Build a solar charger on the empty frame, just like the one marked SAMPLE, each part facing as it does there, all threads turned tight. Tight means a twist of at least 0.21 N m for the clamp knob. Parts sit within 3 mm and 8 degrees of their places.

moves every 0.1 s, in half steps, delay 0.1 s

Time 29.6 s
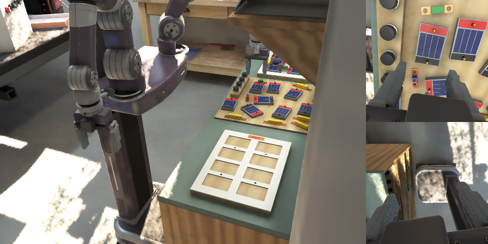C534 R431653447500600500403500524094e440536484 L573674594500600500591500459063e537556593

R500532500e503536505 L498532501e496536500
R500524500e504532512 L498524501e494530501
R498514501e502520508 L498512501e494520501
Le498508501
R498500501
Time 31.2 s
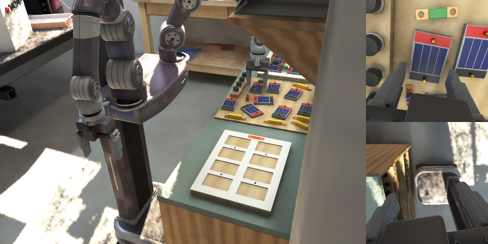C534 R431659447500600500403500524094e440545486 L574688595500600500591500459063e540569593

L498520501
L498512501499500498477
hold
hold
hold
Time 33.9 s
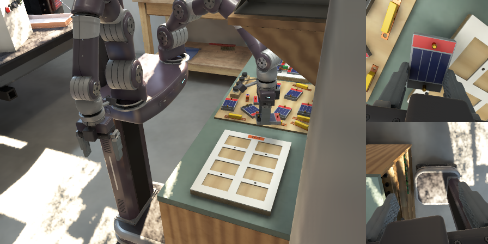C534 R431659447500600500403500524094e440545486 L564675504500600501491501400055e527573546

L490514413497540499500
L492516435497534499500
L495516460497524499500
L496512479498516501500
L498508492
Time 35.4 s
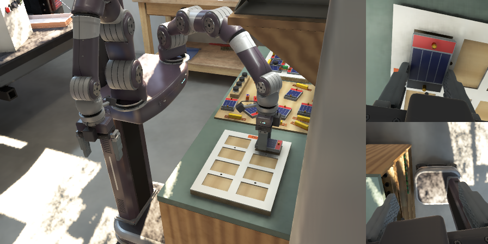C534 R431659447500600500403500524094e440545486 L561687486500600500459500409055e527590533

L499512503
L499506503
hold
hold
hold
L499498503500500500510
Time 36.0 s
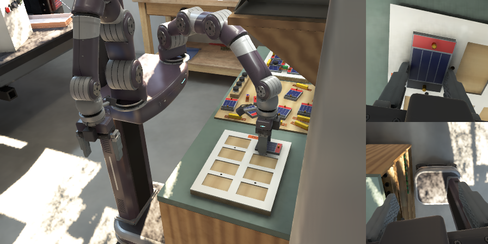C534 R431659447500600500403500524094e440545486 L561690486500600500459500409055e527592532

L499498503500500500508
hold
hold
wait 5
L499496503
hold
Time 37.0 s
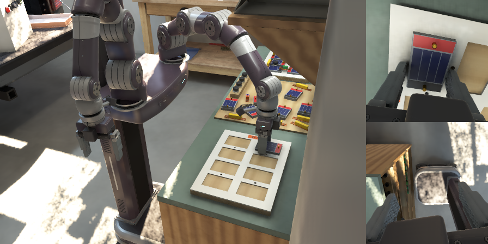C534 R431659447500600500403500524094e440545486 L561690486500600500459500409063e527593532

hold
hold
L499486503
L501472506
L507454519500494500500
L517442538500486500506
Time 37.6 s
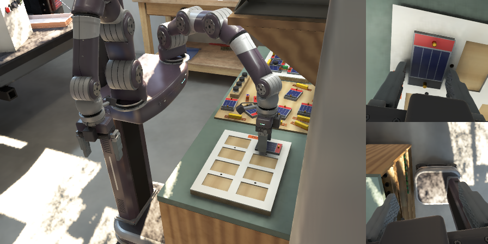C534 R431659447500600500403500524094e440545486 L562687486500600500459500409063e527590533

L535448570500476500500
L552464599501470502500
L560480615501464502500
L562486619500458500500
L563492620502454499500
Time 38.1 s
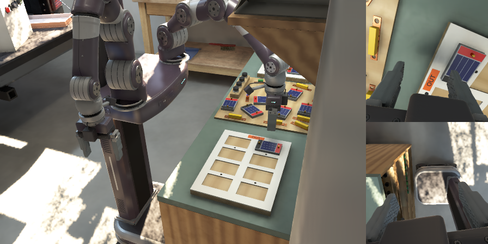C534 R431659447500600500403500524094e440545486 L572677505500600499480499402069e531579545

L563494620503450501500
L563496620503448501500
L563498620502448499500
L563500620502448499500
L563500620500446500500
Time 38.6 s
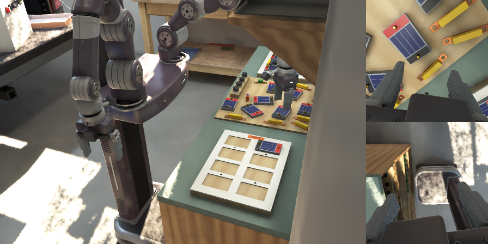C534 R431659447501600500403500524094e440545486 L588676535499600500524500403069e540575561

L563502620502448499500
L562506619502450499500
L559510612502454499500
L553514601501458497500
L544516583501462497500
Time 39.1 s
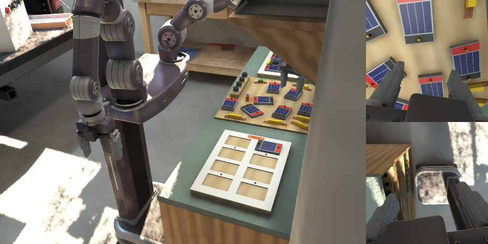C534 R431659447501600500403500524094e440545486 L605677565499600500564500423069e550580577

L532518564502468499500
L520518539502478499500
L510516520501486497500
L502510508
hold
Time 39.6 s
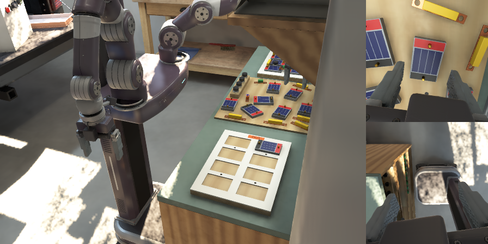C534 R431659447500600500403500524094e440545486 L613682579499600500581500441069e555587585

hold
hold
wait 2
L499498498
hold
hold
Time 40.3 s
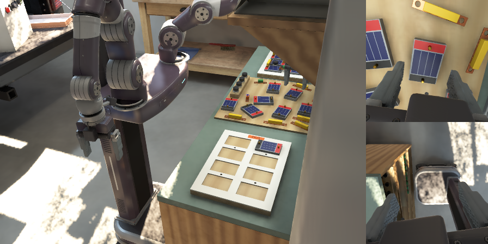C534 R431659447500600500403500524094e440545486 L613683579500600500581500442069e555587585

hold
L496516502
L494534501
L494542501
L498538501
L498528501
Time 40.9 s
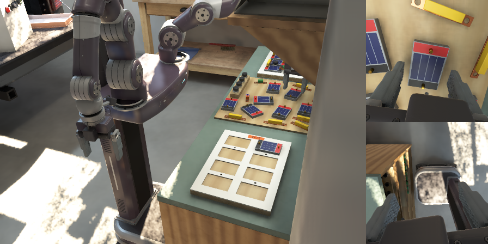C534 R431659447500600500403500524094e440545486 L612688579500600500581500442069e556590584

L496516502500500500471
L498506501
hold
hold
hold
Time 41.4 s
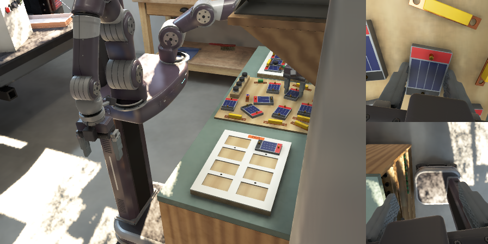C534 R431659447500600500403500524094e440545486 L612693579500600500581500442055e557593584

hold
L498488501
L496470502
L496444500500502500500
L489426492501504502500
L465430462501512502500
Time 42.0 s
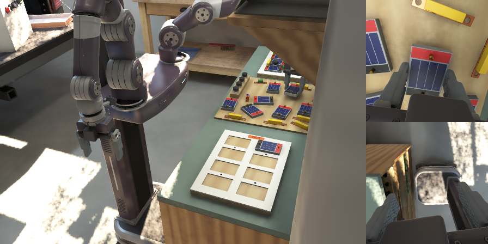C534 R431659447500600500403500524094e440545486 L612685579500600500581500441055e555589584

L438448430500522500500
L421468410500530500500
L416478406499534503500
L416486404499540503500
L416492404499544503500
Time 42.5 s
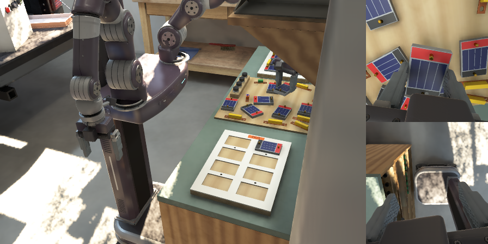C534 R431659447500600500403500524094e440545486 L595675559500600501565500424055e545574575

L414494405499546503500
L416496404498548501500
L414498405498550501500
L416498404498550501500
L414500405499550503500
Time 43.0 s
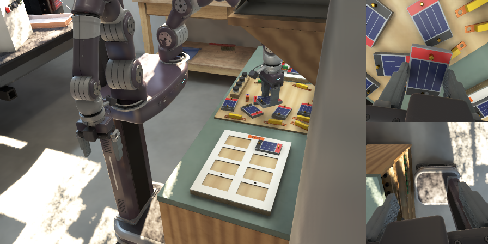C534 R431659447500600500403500524094e440545486 L573674535500600501528501404055e532568562

L416502404499550503500
L416504404498548501500
L416504404498546501500
L419508411498544501500
L428510420498540501500
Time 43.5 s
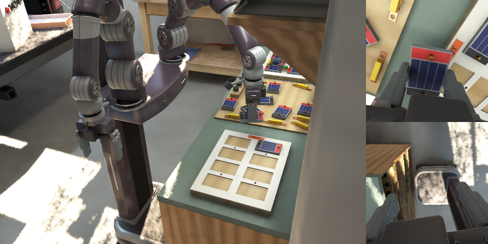C534 R431659447500600500403500524094e440545486 L552675510500600501485501401055e521568549

L442512433498536501500
L454514449498530501500
L471516470498520501500
L485514483498512501500
L493508495498506501500
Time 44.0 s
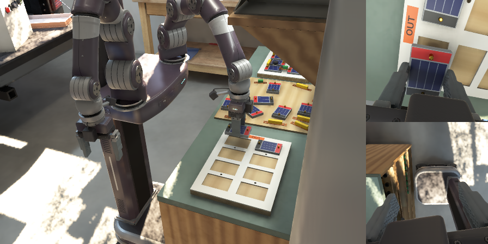C534 R431659447500600500403500524094e440545486 L540679497500600501461501408055e514572539

hold
hold
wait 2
L499500503
L500500504
hold
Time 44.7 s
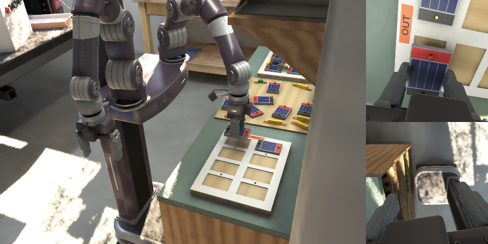C534 R431659447500600500403500524094e440545486 L539680496500600500459500409055e514573539

hold
hold
L501512502
L503526501500502500500
L503532501
L502532499
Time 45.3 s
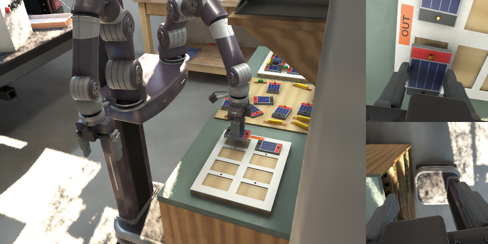C534 R431659447500600500403500524094e440545486 L539683496500600500459500409055e515575538

L500526500
L499520503
L499512503
L499508503
hold
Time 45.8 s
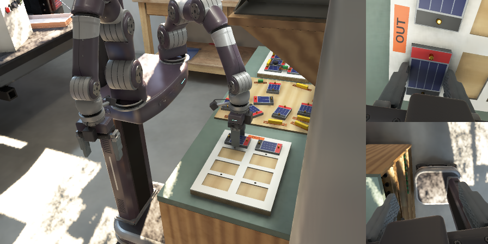C534 R431659447500600500403500524094e440545486 L540689496500600500458500409055e516579535

hold
L499500503500500500510
L501498502500500500508
hold
hold
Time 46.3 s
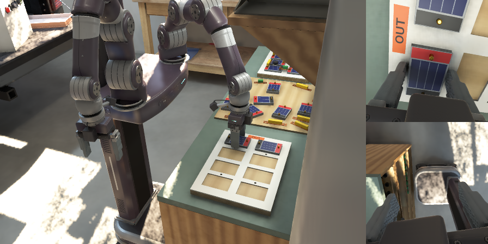C534 R431659447500600500403500524094e440545486 L540690496500600500458500409063e517580535

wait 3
L498486501
L500474504
L506456517500506500500
L516444537500514500506
L533450566500522500500
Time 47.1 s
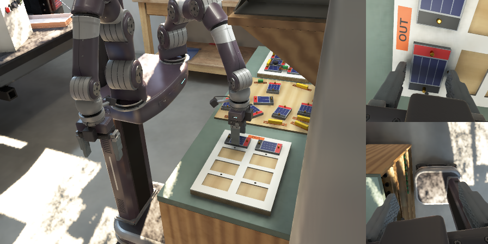C534 R431659447500600500403500524094e440545486 L540685497500600500457500410063e516576537

Re501500502 L550466594500528500500e525454554
L559480612502534499500
L560486615502540499500
L559490616502544499500
L558494614502546499500
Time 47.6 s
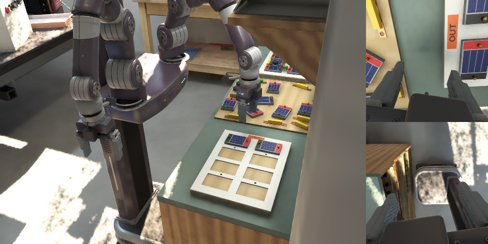C534 R431659447501600501403500524094e440545486 L553677519500600499434499425069e522565552

L559496616502548499500
L561498617504550498500
L560500618504550498500
L559500616504552498500
L559500616502552499500
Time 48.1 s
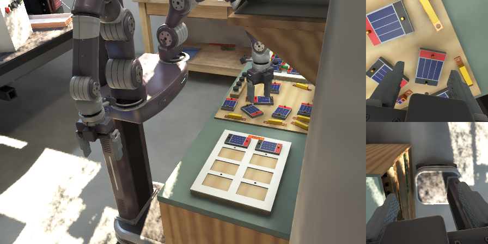C534 R431659447501600500403500524094e440545486 L567676545500600499411499455069e530563568

L559502616502550499500
L559504616504548498500
L559506613504546498500
L557510608504544498500
L550514598502540499500
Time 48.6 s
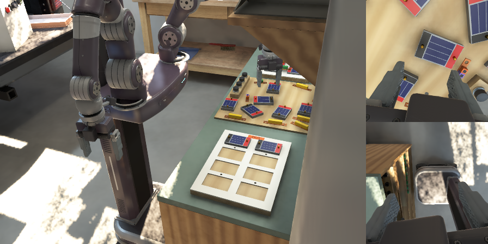C534 R431659447501600500403500524094e440545486 L584677577499600499400499502069e539566584

L541516580501534497500
L531518561501530497500
L518518540504522498500
L508516521502512499500
L502510508
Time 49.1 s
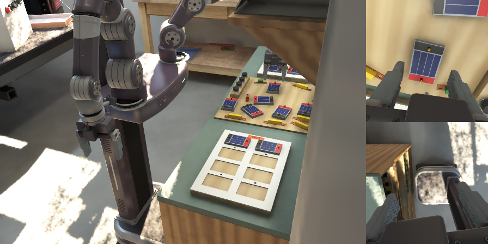C534 R431659447500600500403500524094e440545486 L593681595499600500405500531069e546573594

L501502502501502497500
hold
hold
hold
hold
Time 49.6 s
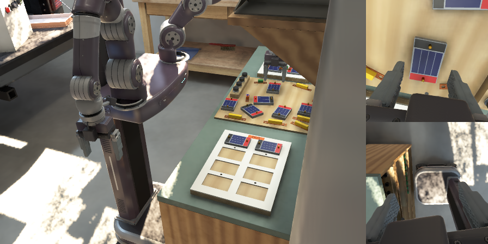C534 R431659447500600500403500524094e440545486 L594682596500600500406500533069e546574594

hold
hold
L497498499
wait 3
L501516502
L501534502501500502500
L500544500
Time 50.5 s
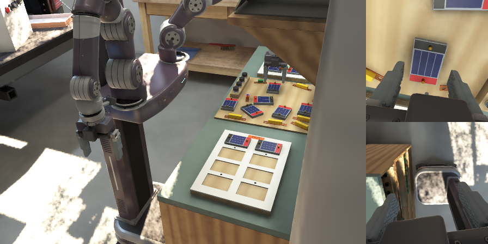C534 R431659447500600500403500524094e440545486 L594685596500600500406500533069e547575594

L500540500
L498528501
L498516501499500498471
hold
hold
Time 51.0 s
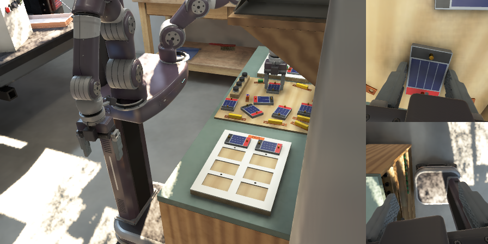C534 R431659447500600500403500524094e440545486 L594693596500600500406500533055e550581594

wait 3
L498486501
L498470501
L496444497500498500500
L491426487499494503500
L472430449499486503500
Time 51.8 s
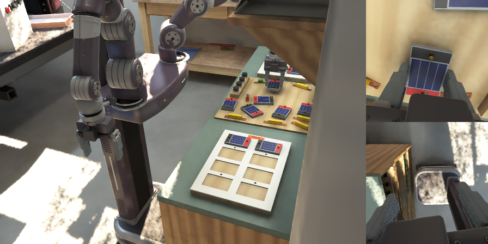C534 R431659447500600500403500524094e440545486 L594687596500600500405500533055e548577594

L451450408500478500500
L440470385500472500500
L437482380499468503500
L437488380497464504500
L435492380496460502500
